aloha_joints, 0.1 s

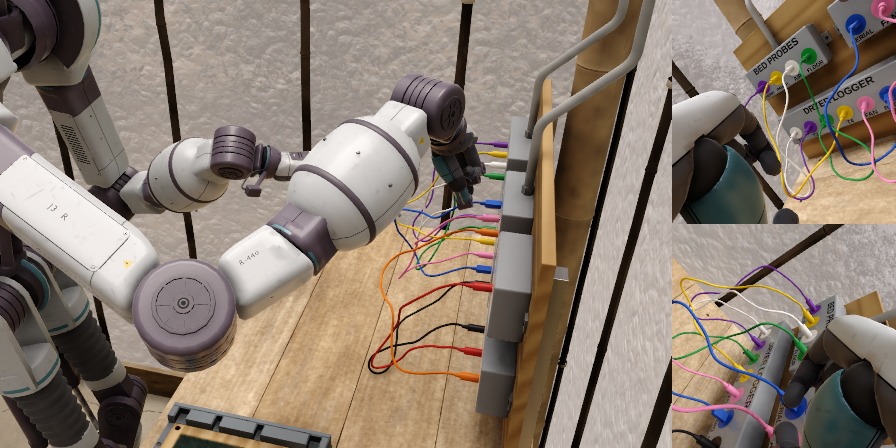R joints 66 28 -50 92 61 -68 -34, 787 -28 305, 39 -7 -92, 27 96 4, 6, tips 24 39 134, 26 77 136, 9 54 92. L joints 7 17 -25 132 -30 -76 43, 567 159 181, 47 15 -87, -83 -24 -50, 21, tips 24 -29 133, 25 -88 135, 9 -54 93. Torso joints 569. Base. Camera 571 -1038 872, -1 85 -52, 100 2 0
[0.130, 0.301, -0.431, 2.302, -0.520, -1.326, 0.742, 0.18, 0.024, -0.029, 0.133, 0.025, -0.088, 0.135, 0.009, -0.054, 0.093, 1.147, 0.497, -0.864, 1.606, 1.069, -1.182, -0.590, 0.05, 0.024, 0.039, 0.134, 0.026, 0.077, 0.136, 0.009, 0.054, 0.092, 0.569, 0.000, 0.000, 0.000]

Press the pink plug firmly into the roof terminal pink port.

[0.129, 0.301, -0.431, 2.303, -0.519, -1.326, 0.742, 0.18, 0.024, -0.029, 0.133, 0.025, -0.088, 0.135, 0.009, -0.054, 0.093, 1.148, 0.481, -0.870, 1.567, 1.061, -1.161, -0.615, 0.05, 0.024, 0.039, 0.133, 0.026, 0.077, 0.135, 0.009, 0.054, 0.092, 0.569, 0.000, 0.000, 0.000]
